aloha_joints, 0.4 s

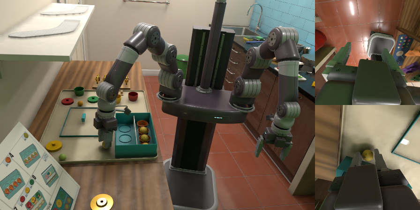R joints 32 28 13 97 0 37 13, 429 -417 37, 8 -5 -100, -70 -71 -2, 41. L joints 16 9 24 118 0 29 -16, 351 271 26, 0 0 -100, 0 -100 0, 94. Torso joints 595. Base. Camera 1191 -152 681, -86 -7 -50, -13 99 8
[0.279, 0.160, 0.412, 2.063, 0.001, 0.506, -0.280, 1.00, 0.556, 0.487, 0.221, 1.697, 0.005, 0.640, 0.219, 0.43, 0.595, 0.000, 0.000, 0.000]

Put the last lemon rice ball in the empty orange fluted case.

[0.279, 0.161, 0.412, 2.063, 0.001, 0.507, -0.280, 1.00, 0.555, 0.492, 0.220, 1.693, 0.004, 0.641, 0.219, 0.39, 0.595, 0.000, 0.000, 0.000]
